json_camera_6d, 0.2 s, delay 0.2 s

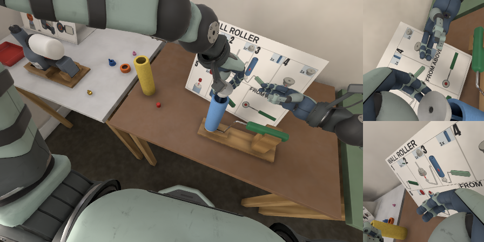R 234 -81 437, -97 -24 9, 20 -49 85, 46, tips 13 10 105, 20 69 105, 6 69 106, -8 34 55. L 118 -92 431, 0 49 87, -89 39 -22, 42, tips 13 -11 104, 20 -65 106, 5 -65 105, -8 -35 47. Base. Head 13 61. Camera 597, 0 -49 -87
{"right": {"position": [0.234, -0.081, 0.437], "rotation": [0.159, -0.837, -0.524, 0.197, -0.493, 0.847], "gripper": 0.046, "thumb": [0.013, 0.010, 0.105], "index": [0.020, 0.069, 0.105], "middle": [0.006, 0.069, 0.106], "ring": [-0.008, 0.034, 0.055]}, "left": {"position": [0.118, -0.092, 0.431], "rotation": [0.451, 0.777, -0.438, -0.892, 0.393, -0.221], "gripper": 0.042, "thumb": [0.013, -0.011, 0.104], "index": [0.020, -0.065, 0.106], "middle": [0.005, -0.065, 0.105], "ring": [-0.008, -0.035, 0.047]}, "base": [0.000, 0.000, 0.000], "head": [0.234, 1.062]}

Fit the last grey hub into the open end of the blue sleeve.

{"right": {"position": [0.234, -0.081, 0.437], "rotation": [0.159, -0.837, -0.524, 0.197, -0.493, 0.847], "gripper": 0.046, "thumb": [0.013, 0.010, 0.105], "index": [0.020, 0.069, 0.105], "middle": [0.006, 0.068, 0.106], "ring": [-0.008, 0.034, 0.055]}, "left": {"position": [0.118, -0.091, 0.434], "rotation": [0.452, 0.778, -0.438, -0.892, 0.394, -0.221], "gripper": 0.027, "thumb": [0.013, -0.023, 0.103], "index": [0.019, -0.060, 0.105], "middle": [0.005, -0.058, 0.104], "ring": [-0.008, -0.035, 0.048]}, "base": [0.000, 0.000, 0.000], "head": [0.233, 1.061]}
